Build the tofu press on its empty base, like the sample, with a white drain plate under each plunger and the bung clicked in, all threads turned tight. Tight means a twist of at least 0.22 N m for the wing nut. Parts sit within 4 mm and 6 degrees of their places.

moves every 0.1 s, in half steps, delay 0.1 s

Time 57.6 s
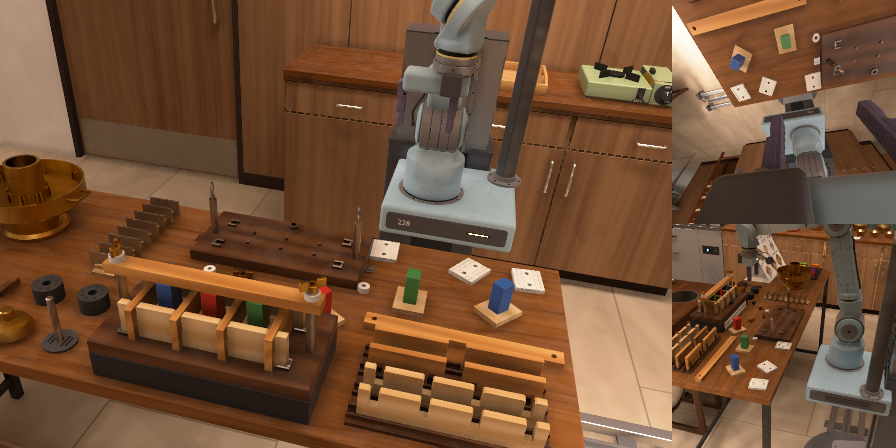C531 R550589481500600499403500525072e564526560

hold
R507508502500502500500
R516522508500506500500
R534544515500510500500
R552568523500516500500
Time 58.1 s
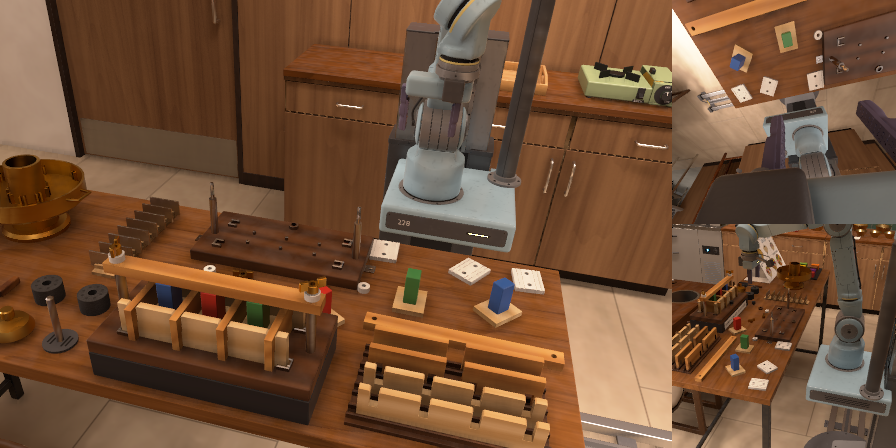C531 R552592482500600499404500528072e565526560

R563586528500520500500
R568594531500524500500
R568598531500524500500
R567602533500524500497
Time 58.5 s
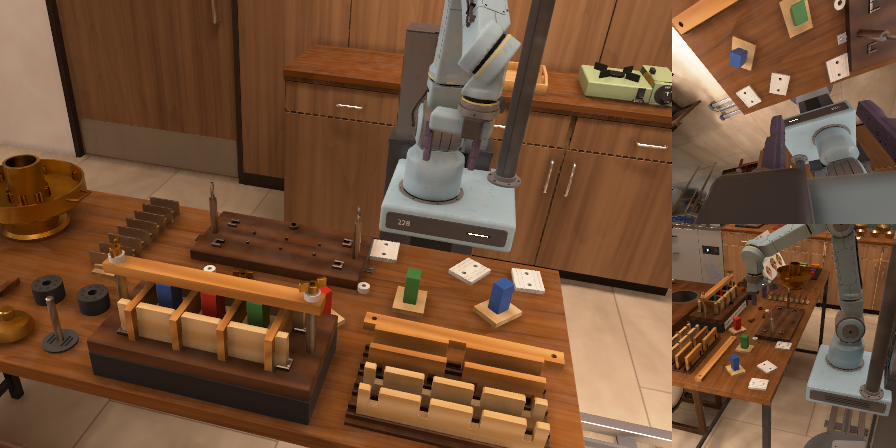C531 R566611488500600499410500543072e567526562

R560606530500524500500
R555610526500524500500
R550612523500524500500
R546616521500526500500
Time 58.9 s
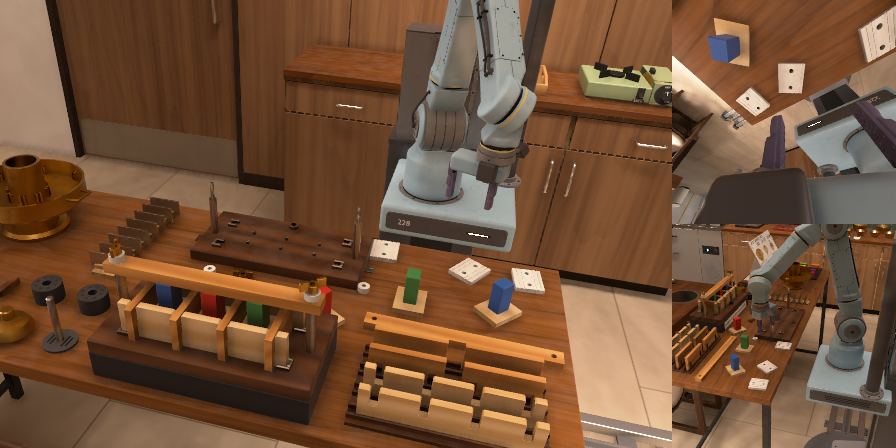C531 R579635494500600499419500558069e570528554

R539610518500524500500
R532598516500520500500
R524574512500514500500
R516550508500510500500
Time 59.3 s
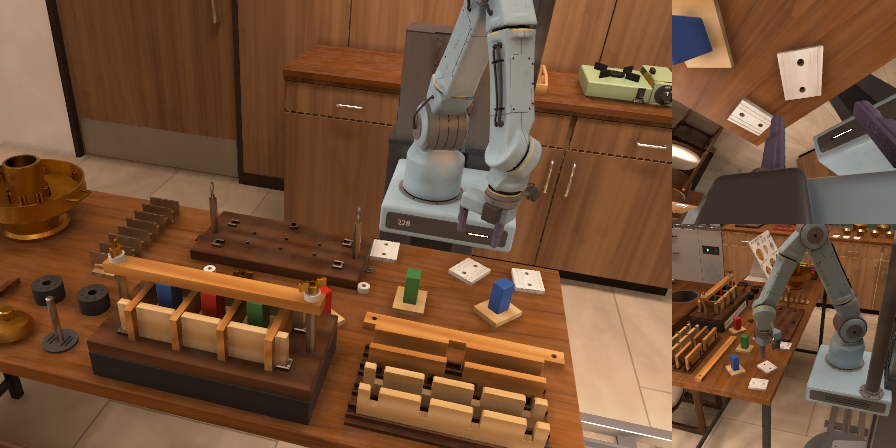C531 R587658498500600500429500571069e576534537

R508526504500506500500
hold
hold
hold
hold
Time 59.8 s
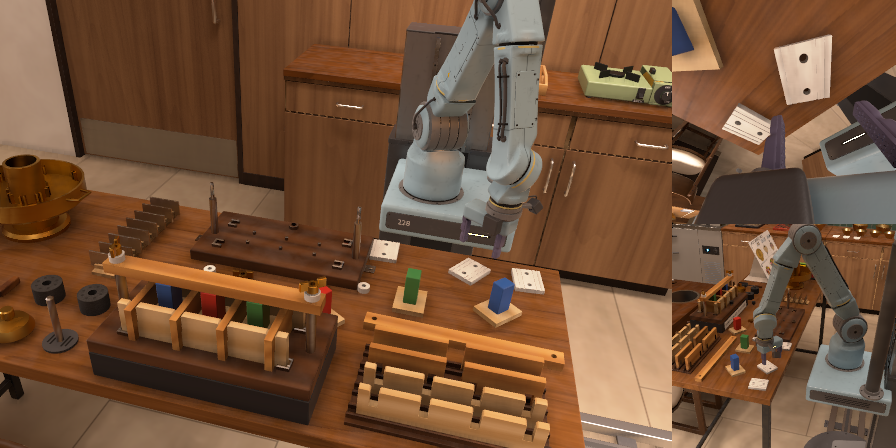C531 R588662499500600500432500573069e579538531

R492514493
R484528485500502500500
R476544478
R477550480500502500500
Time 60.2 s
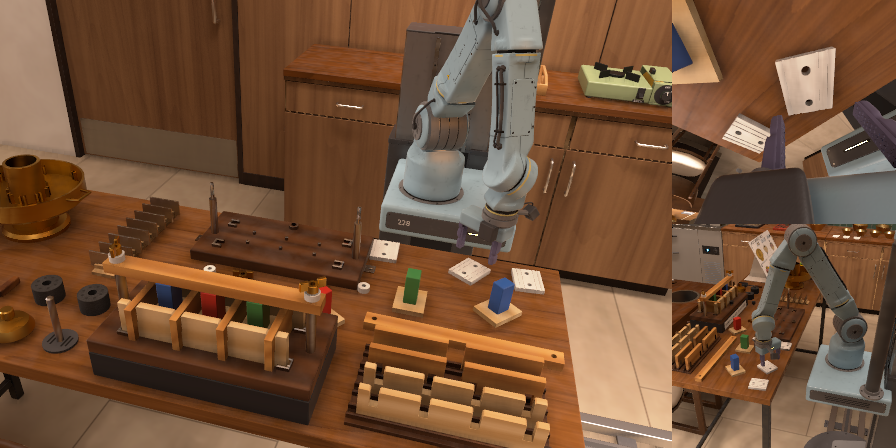C531 R586667496500600500432500574069e579540528

R484544489
R492530499
R497512502
R498504501
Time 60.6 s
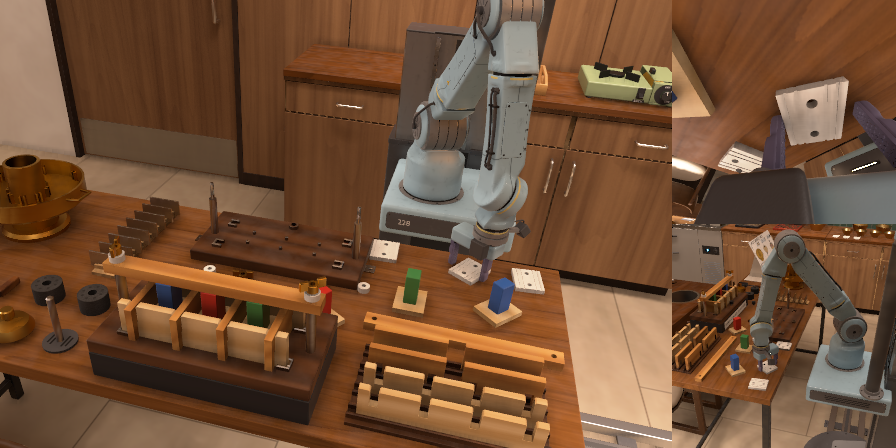C531 R583675495500600500433500574069e578546519

hold
R500500500500500500477
hold
hold
hold
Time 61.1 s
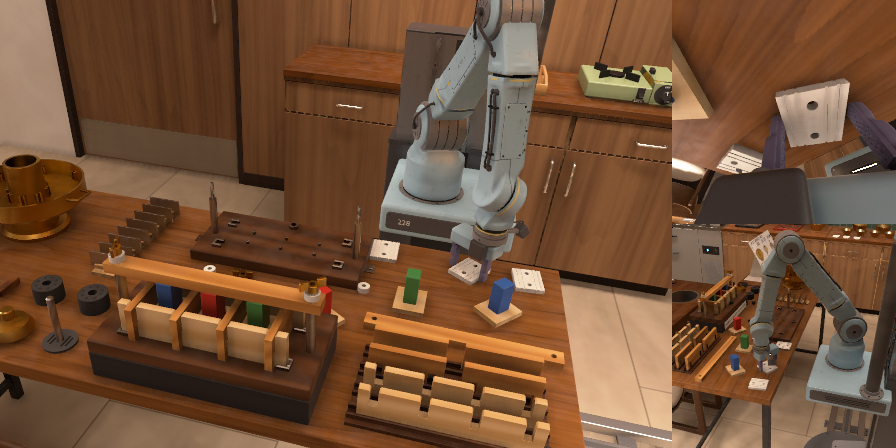C531 R583675495500600500433500574057e578547518

hold
hold
hold
hold
R500484500
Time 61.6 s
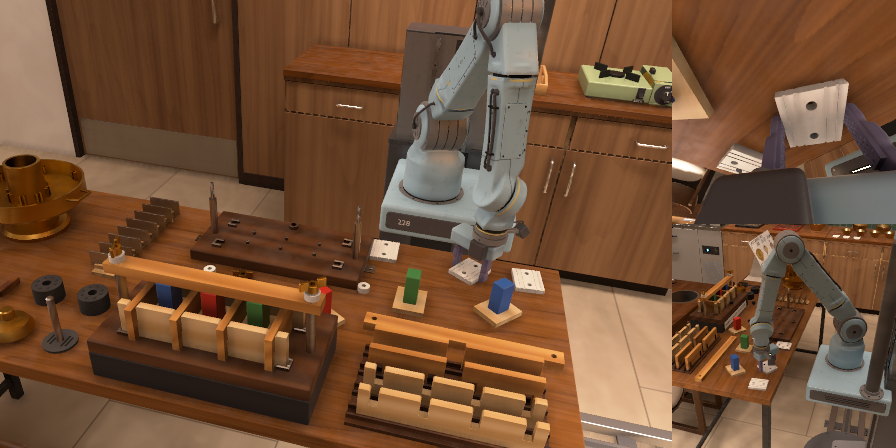C531 R583675495500600500433500574056e578547518

R500464500
R497440502
R491422502500498500500
R477406502500494500500
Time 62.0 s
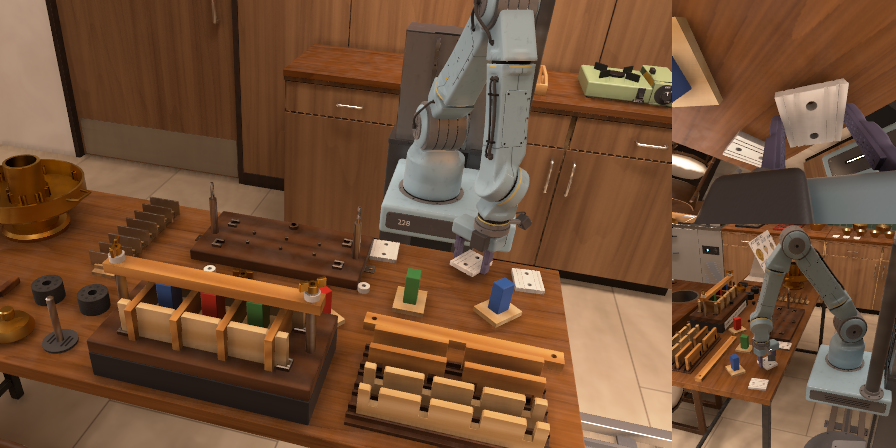C531 R583668495500600500433500574056e577542525

R460400503500488500500
R446396505500486500500
R436400508500484500500
R424408509500482500500
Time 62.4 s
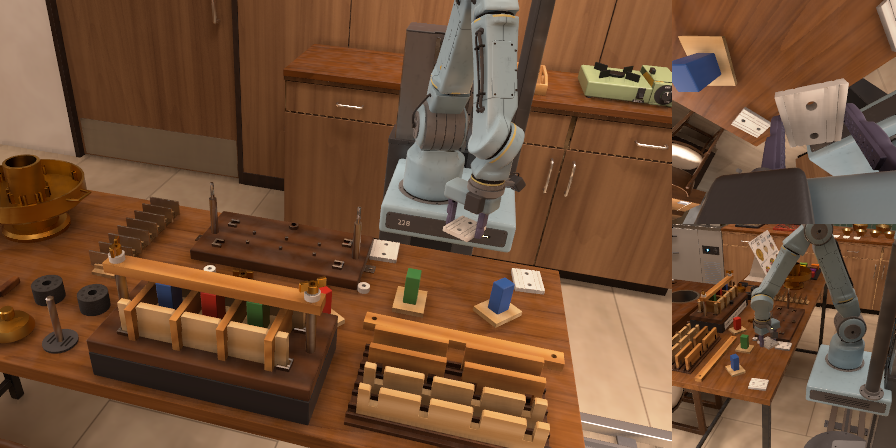C531 R575646496500600499428500569056e570531545

R413420510502482499500
R397444512502482499500
R385466513500480500500
R378484514500482500500
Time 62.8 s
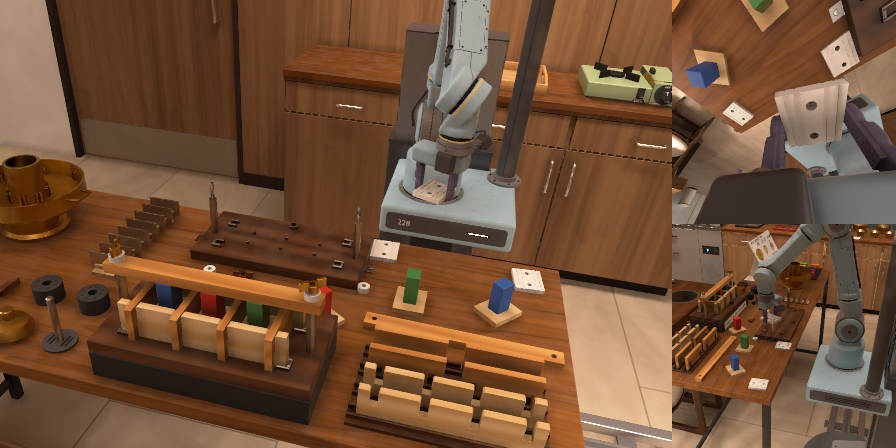C531 R556629498500600499419501559056e565526560

R378496517501484502500
R378506517501482502500
R378516517500482500500
R388540514498482501500
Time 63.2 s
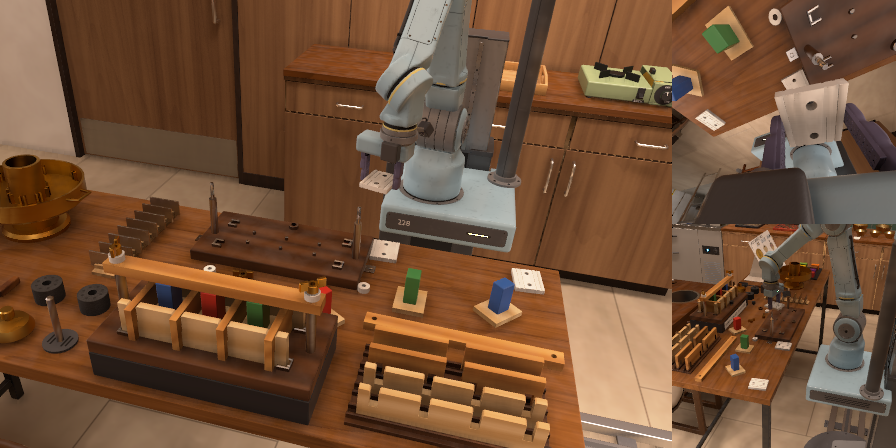C531 R530627502500600500412500547056e558527559

R408568511498480501500
R433596507501480502500
R458610507501482502500
R475608504498484501500
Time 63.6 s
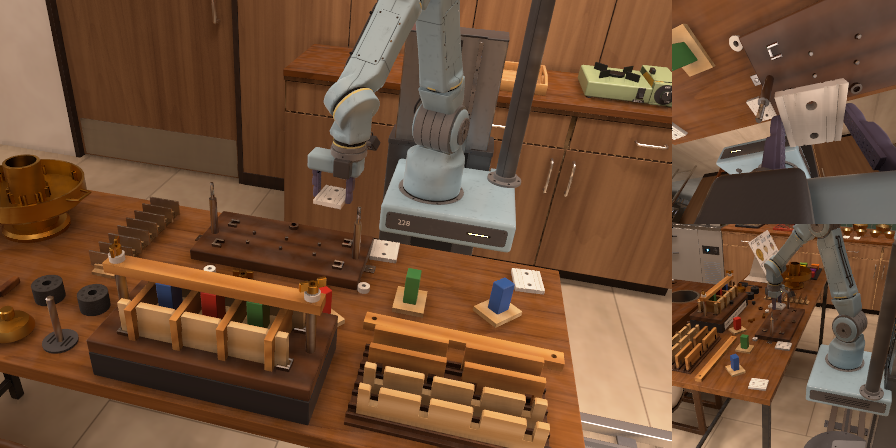C531 R510641504500600500406500533056e545532548

R484594502498488501500
R493566500
R500540500500498500500
R501518502
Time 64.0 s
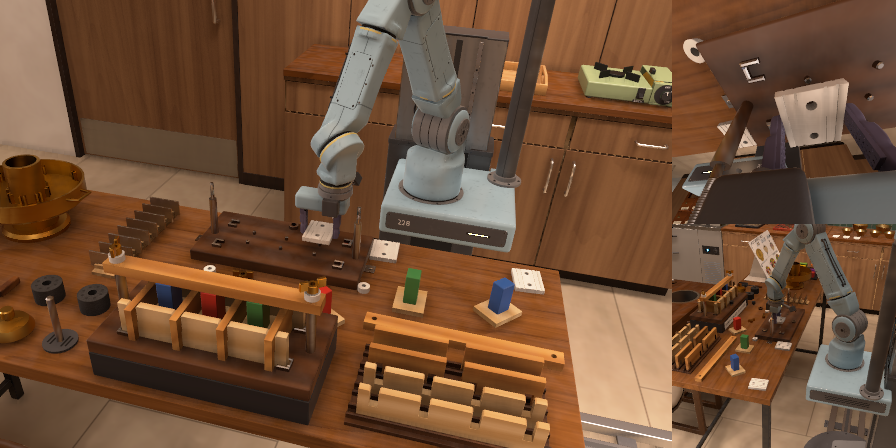C531 R505660505500600500403500525056e534541537

R500506500
hold
hold
hold
R496504498
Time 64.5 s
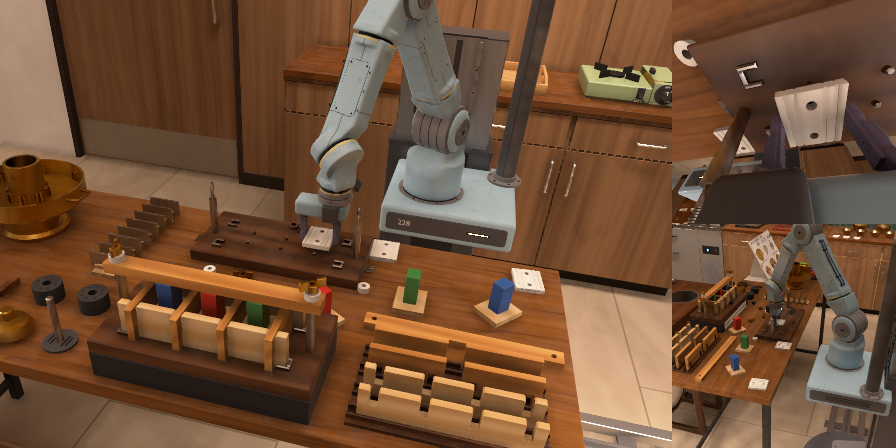C531 R505663505500600500403500525056e533542536

R492508496501500502500
R494512495
R498514497
R500518500
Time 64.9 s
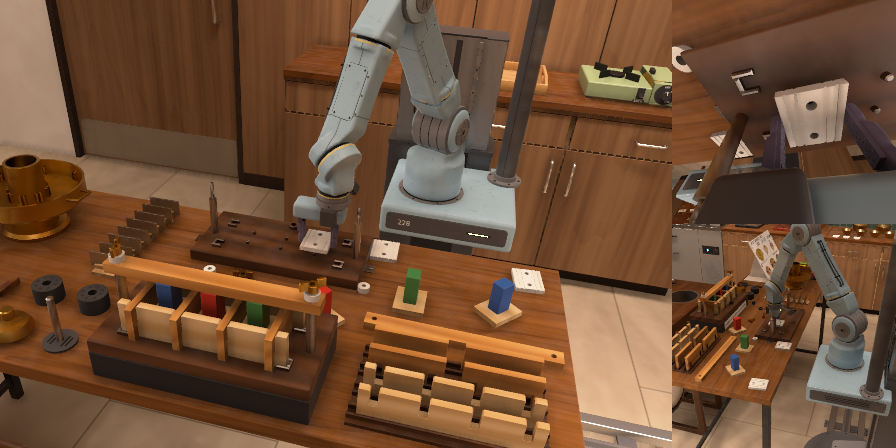C531 R504664504500600500403499524056e532543534

R500522500
R500518500
R500512500
hold
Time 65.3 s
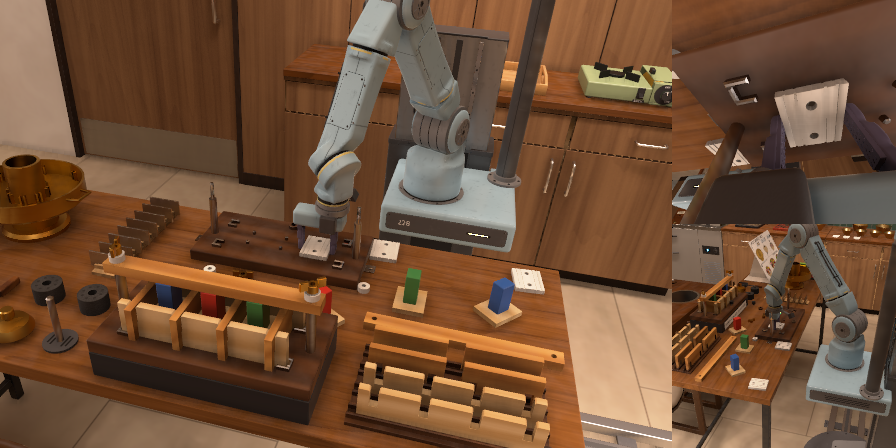C531 R504668504499600500403499524056e530546532

hold
R500502500
hold
R500502500502500499510
R500502500502500499507
R500502500
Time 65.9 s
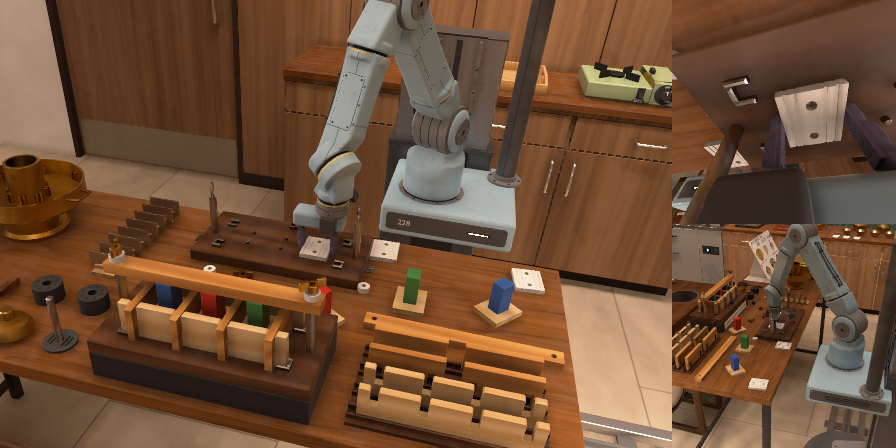C531 R504669504499600500403499525059e530546532

hold
hold
hold
R502486499
R502466499
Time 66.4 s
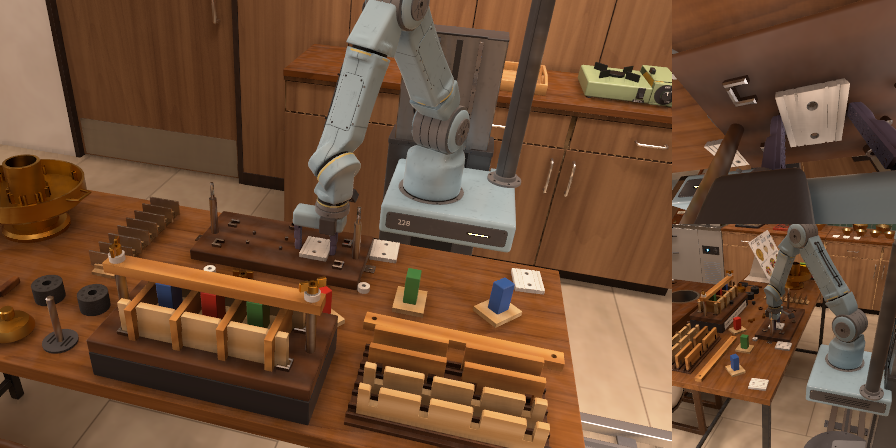C531 R504669504500600501403500524064e530546532

R500440500
R500422500
R502414499
R504412499
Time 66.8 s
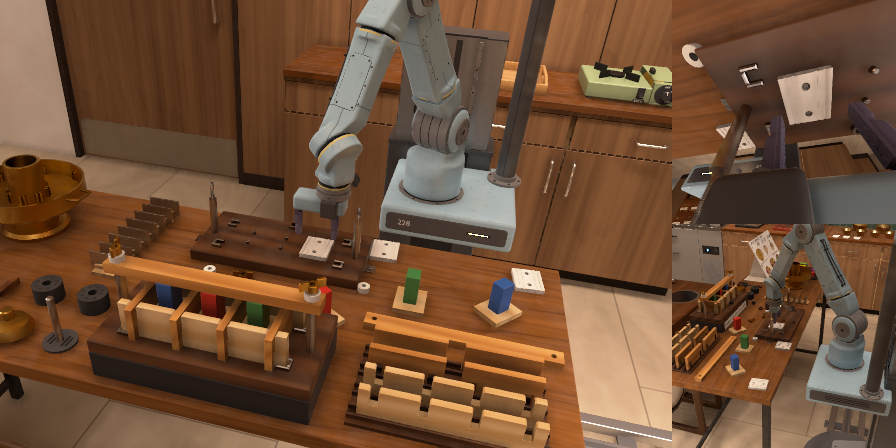C531 R504657504500600501403499525064e535540538

R514410499
R532412499500498500500
R562428496
R588446494500498500500
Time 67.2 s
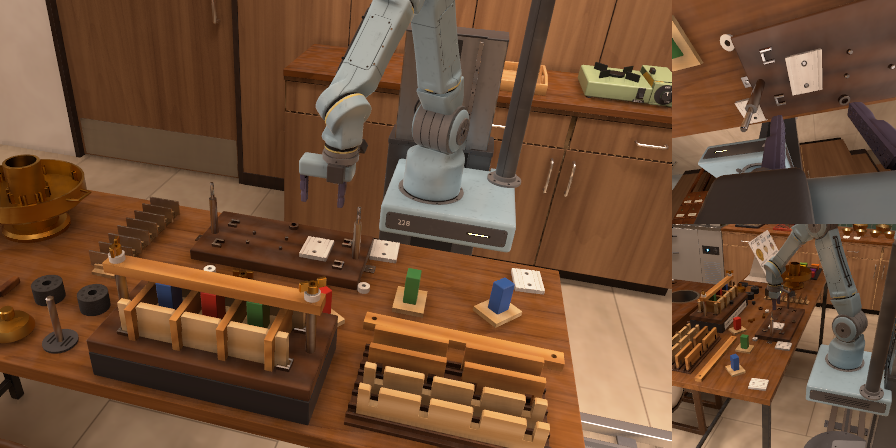C531 R508638504499600500403499524064e546532550

R608470494
R618488494499496498500
R625496494
R624498492502498499503
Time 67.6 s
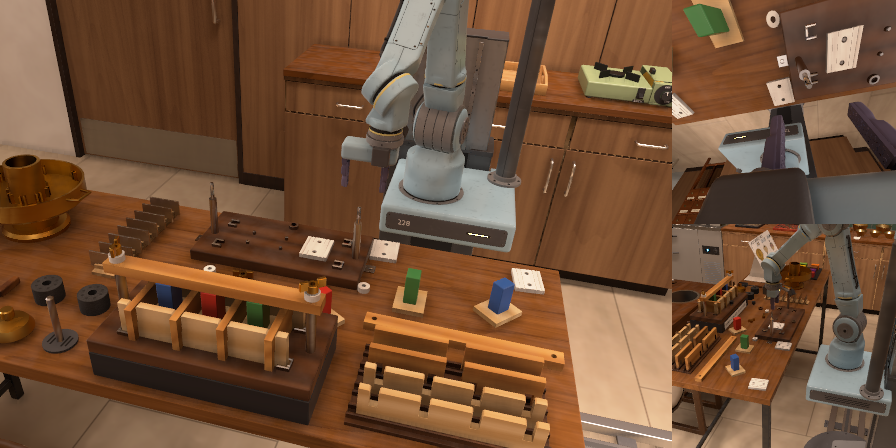C531 R530630503499600500403500523064e557527559

R627500493502498499503
R624502492500496500500
R625504494
R622510493499498498500
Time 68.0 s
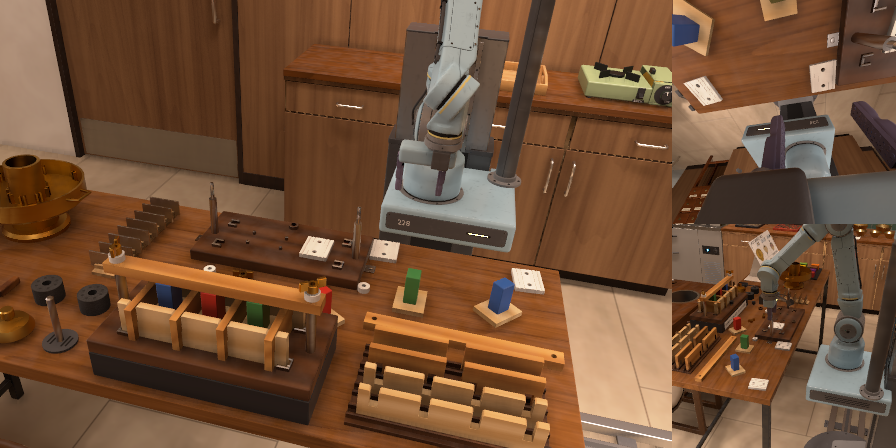C531 R557630501499600500402499520067e565526562

R622524493
R615540494499496498500
R608558494
R601572495
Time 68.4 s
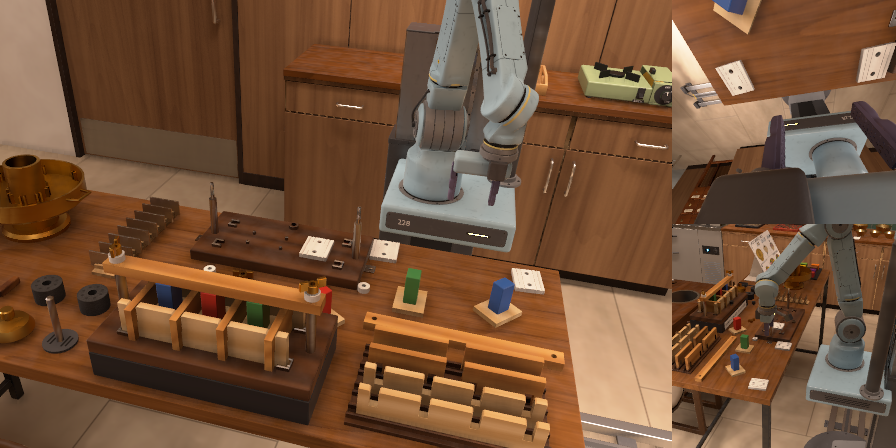C531 R583634500500600499402500519067e570527557

R594582495502498499500
R588586494500496500500
R578580494
R566566498499498498500
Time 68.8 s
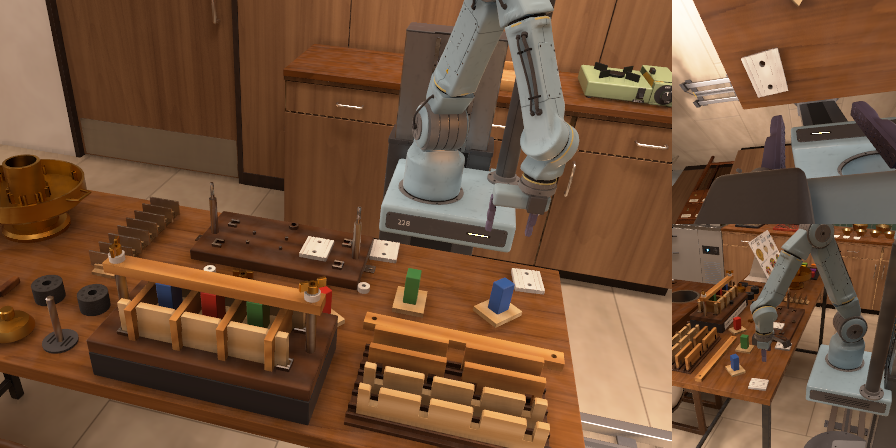C531 R604651499500600500401500517067e580534539

R546548498
R528528497
R512514499
hold
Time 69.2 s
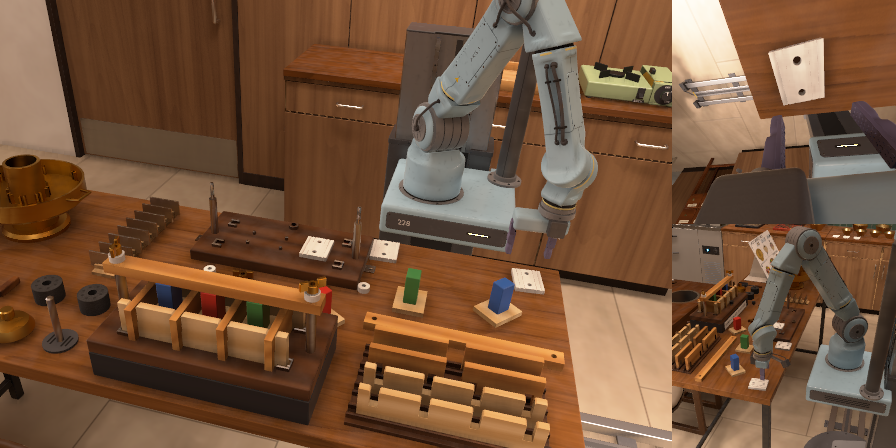C531 R615662498500600500401500516067e590541530

R500500500
hold
hold
hold
R499512488
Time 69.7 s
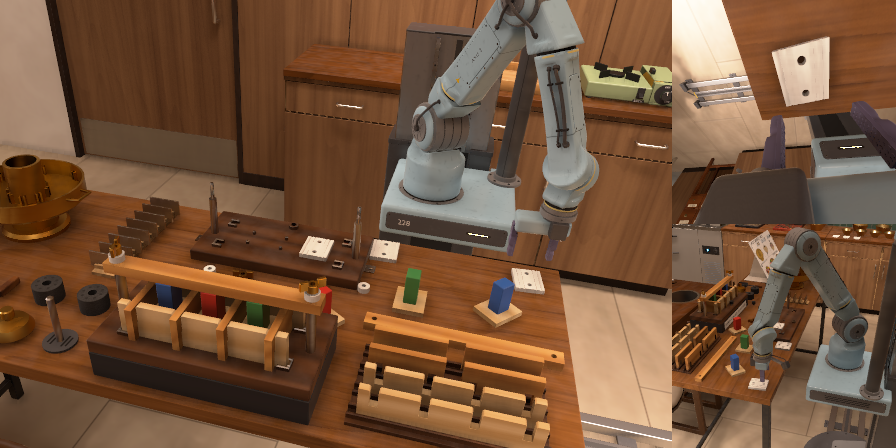C531 R615663498500600499401501516067e590541530

R499528478
R500544473500498500500
R500552473
R497542482
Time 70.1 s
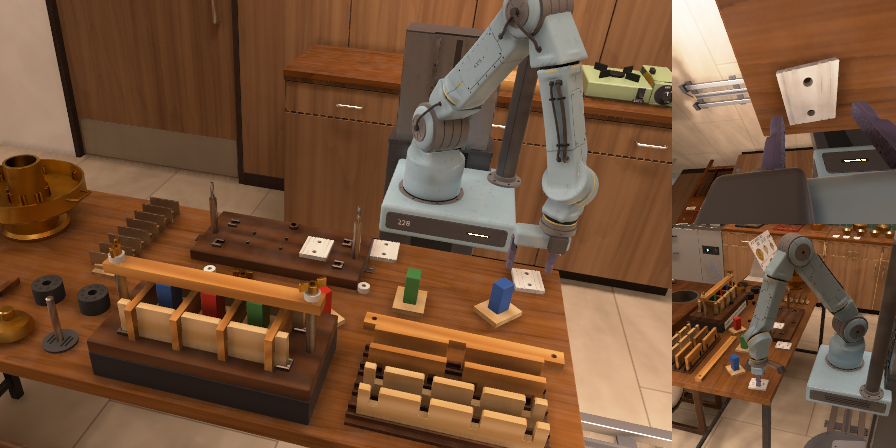C531 R615670494500600500401500515067e592545524

R494528495
R496512501
hold
hold
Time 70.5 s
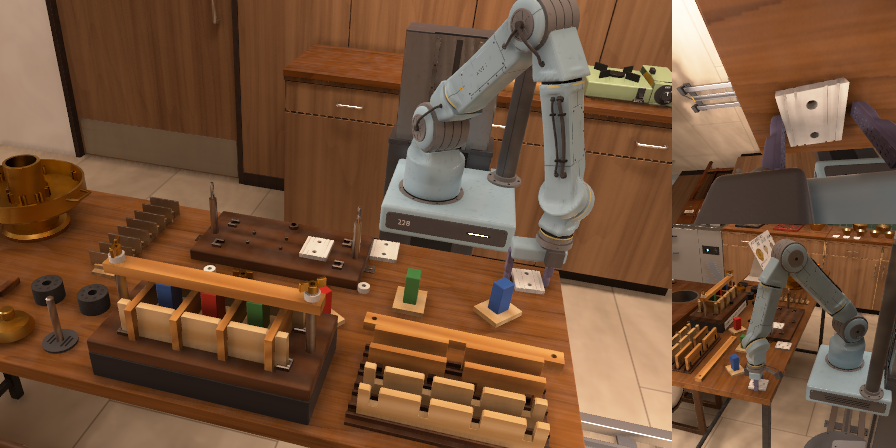C531 R614675492500600499401501515067e594550519

R501500502500500500479
hold
hold
hold
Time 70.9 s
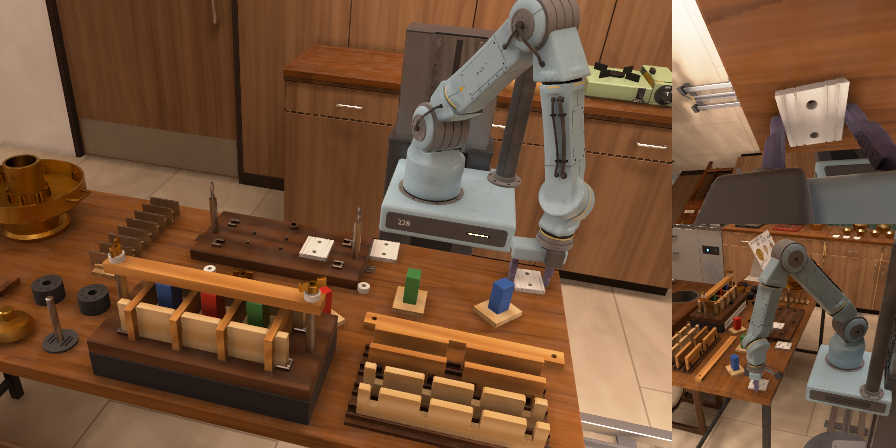C531 R615675492500600499401501515057e594550519

hold
hold
hold
hold
R499482498
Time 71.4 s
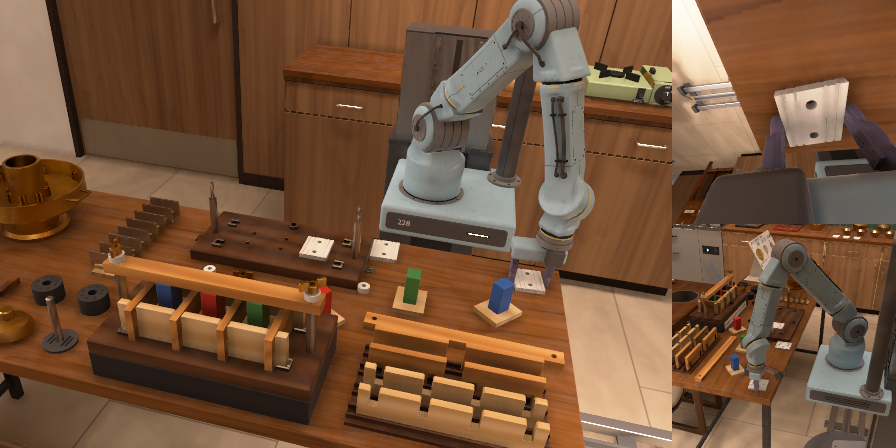C531 R615675492500600499401501515056e594550519

R493462500
R471436504e450458537
R448420507500502500500
R429406508
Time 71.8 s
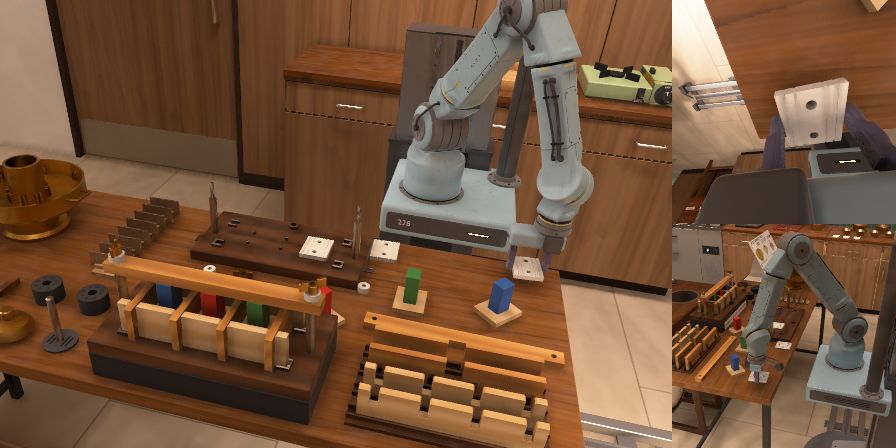C531 R610665493500600499401500515056e589545524

R423400510
R419398508500502500500
R414400509
R404412512503502500500
